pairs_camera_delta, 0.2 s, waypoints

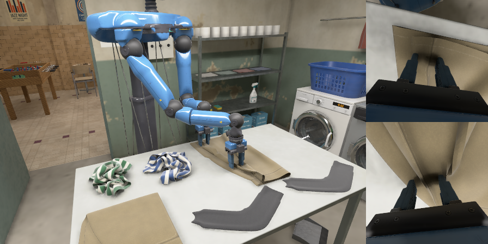R 264 207 1055, 9 95 29, 92 -19 35, 48. L 126 125 1274, 4 92 38, 92 -18 35, 38. Base. Camera 1476, -3 -92 -39

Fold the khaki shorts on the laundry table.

R: position x=+0 y=+2 z=+2 rotation rx=+0.1 ry=-0.1 rz=+0.1 | L: position x=+0 y=+2 z=+1 rotation rx=-0.4 ry=+0.1 rz=-0.2 | base forward=+0 left=+0 turn_left=+0.0
